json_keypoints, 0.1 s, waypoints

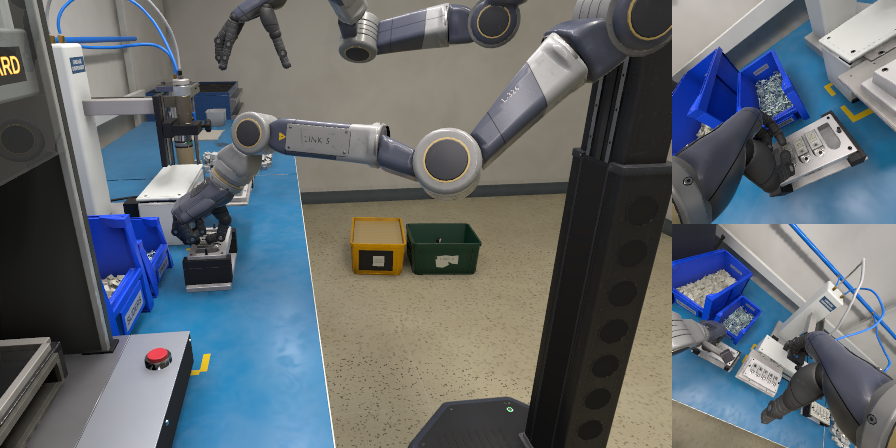R 587 -112 365, 0 0 -100, 100 0 0, 96, tips 15 -12 123, 21 106 124, 4 106 125, -13 107 122, -28 104 102. L 692 44 62, -1 -13 -99, -100 -4 1, 2, tips 18 -34 107, 19 -57 109, 6 -45 63, -10 -43 56, -22 -42 51. Camera 541 852 413, -10 -92 -37, -99 11 -1
{"right": {"points": [587.1, -112.4, 484.9, 528.9, -112.4, 365.0, 644.9, -112.4, 364.8], "thumb": [14.9, -12.0, 123.1], "index": [21.1, 105.6, 124.2], "middle": [3.9, 106.3, 125.3], "ring": [-12.6, 106.7, 121.6], "little": [-28.2, 104.3, 102.2]}, "left": {"points": [692.6, 58.7, 181.4, 680.8, 43.2, 62.4, 702.9, 44.1, 62.2], "thumb": [17.9, -33.8, 106.6], "index": [19.1, -57.1, 108.7], "middle": [6.3, -44.7, 62.7], "ring": [-9.9, -43.3, 56.0], "little": [-22.0, -41.9, 50.7]}}

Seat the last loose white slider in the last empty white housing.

{"right": {"points": [587.3, -112.7, 484.7, 529.2, -112.6, 364.8, 645.2, -112.7, 364.7]}, "left": {"points": [692.9, 56.7, 180.6, 682.1, 42.7, 61.4, 702.7, 43.6, 61.2], "thumb": [18.0, -33.7, 106.2], "index": [19.0, -57.1, 108.2], "ring": [-10.1, -42.7, 55.8], "little": [-21.5, -41.9, 51.0]}}
